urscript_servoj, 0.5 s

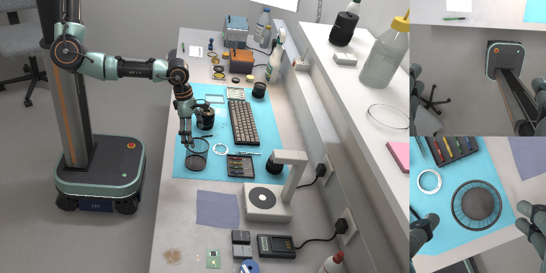R joints -4 41 96 32 -72 115, 476 -472 145, 32 -11 -94, -34 -94 0, 93, tips 0 -55 145, 12 54 147, -12 54 147. L joints 13 121 139 -59 76 -49, 314 326 505, 0 0 -100, 0 -100 0, 126, tips 0 75 145, 12 -74 147, -12 -74 147. Torso joints 822. Camera 420 -1349 892, 8 76 -65, 99 -1 11
servoj([-0.0655, 0.7069, 1.6685, 0.5639, -1.2626, 2.0084]) # right
rq_move(68) # right
set_thumb([0.000, -0.055, 0.145]) # right
set_index([0.012, 0.054, 0.147]) # right
set_middle([-0.012, 0.054, 0.147]) # right
servoj([0.2183, 2.1175, 2.4209, -1.0328, 1.3314, -0.8492]) # left
rq_move(0) # left
set_thumb([0.000, 0.075, 0.145]) # left
set_index([0.012, -0.074, 0.147]) # left
set_middle([-0.012, -0.074, 0.147]) # left
set_torso([0.822])

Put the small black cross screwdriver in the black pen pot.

servoj([-0.0390, 0.6716, 1.6584, 0.5450, -1.2930, 1.9332]) # right
rq_move(118) # right
set_thumb([0.000, -0.041, 0.141]) # right
set_index([0.012, 0.042, 0.144]) # right
set_middle([-0.012, 0.043, 0.144]) # right
servoj([0.2184, 2.1167, 2.4206, -1.0333, 1.3321, -0.8491]) # left
